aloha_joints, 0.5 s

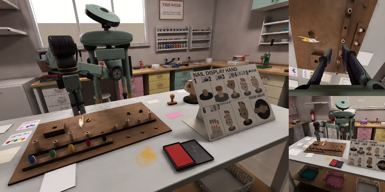R joints 70 105 -77 88 -74 104 -82, 705 -220 154, -3 0 -100, 97 23 -3, 30. Torso joints 609. Base. Camera 1282 -126 378, -89 31 -34, 34 94 -6
[1.229, 1.841, -1.351, 1.533, -1.288, 1.817, -1.440, 0.25, 0.609, 0.000, 0.000, 0.000]

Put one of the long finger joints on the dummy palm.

[1.178, 1.816, -1.423, 1.142, -1.410, 1.832, -1.877, 0.25, 0.609, 0.000, 0.000, 0.000]
